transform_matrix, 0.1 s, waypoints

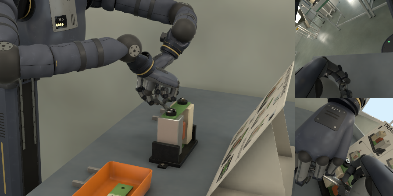R 518 -58 138, -4 15 -99, 62 78 10, 4, tips 20 31 107, 19 54 108, 7 45 64, -11 42 57, -22 41 52. L 449 -9 136, 11 -9 -99, 62 79 0, 11, tips 15 -31 126, 23 -58 125, 6 -57 125, -10 -41 66, -22 -39 59. Base. Camera 1102 -1196 585, -46 83 -32, 87 50 3
right matrix: -0.783 0.620 -0.035 0.518 0.610 0.778 0.151 -0.058 0.121 0.097 -0.988 0.138; gripper: 0.004; thumb: 0.020 0.031 0.107; index: 0.019 0.054 0.108; middle: 0.007 0.045 0.064; ring: -0.011 0.042 0.057; little: -0.022 0.041 0.052
left matrix: -0.780 0.617 0.106 0.449 0.611 0.787 -0.087 -0.009 -0.137 -0.003 -0.991 0.136; gripper: 0.011; thumb: 0.015 -0.031 0.126; index: 0.023 -0.058 0.125; middle: 0.006 -0.057 0.125; ring: -0.010 -0.041 0.066; little: -0.022 -0.039 0.059
base: 0.000 0.000 0.000

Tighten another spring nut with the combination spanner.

right matrix: -0.782 0.622 -0.036 0.515 0.611 0.777 0.151 -0.057 0.121 0.096 -0.988 0.138; gripper: 0.000; thumb: 0.018 0.034 0.104; index: 0.019 0.052 0.106; little: -0.021 0.041 0.052
left matrix: -0.779 0.619 0.104 0.443 0.612 0.786 -0.089 -0.010 -0.137 -0.006 -0.991 0.136; gripper: 0.000; thumb: 0.015 -0.039 0.124; index: 0.023 -0.057 0.125; middle: 0.007 -0.057 0.125; little: -0.021 -0.039 0.059
base: 0.000 0.000 -0.001
